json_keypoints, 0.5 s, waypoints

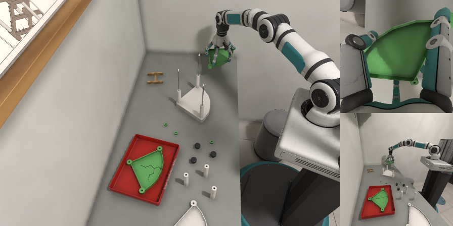R 627 -464 118, 0 0 -100, 96 -27 0, 129, tips 0 -74 147, 105 -35 136, 42 57 147, -43 59 147, -106 -34 135. Base. Camera 233 787 1110, 34 -54 -77, -88 -48 -5
{"arm": {"points": [627.2, -464.1, 237.6, 554.8, -444.0, 117.9, 698.5, -484.1, 117.4], "thumb": [0.0, -73.6, 147.0], "index": [105.4, -34.9, 135.7], "middle": [42.2, 57.5, 147.1], "ring": [-42.8, 59.0, 146.9], "little": [-106.0, -34.4, 135.4]}, "base": [0.0, 0.0, 0.000]}

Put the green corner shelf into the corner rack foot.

{"arm": {"points": [627.3, -464.2, 246.0, 562.0, -446.0, 126.3, 691.2, -482.1, 125.6], "thumb": [0.0, -41.5, 144.7], "index": [100.6, -33.0, 139.7], "middle": [24.3, 33.4, 145.6], "ring": [-24.4, 32.4, 144.9], "little": [-100.0, -32.5, 140.4]}, "base": [-0.1, 0.1, 0.000]}
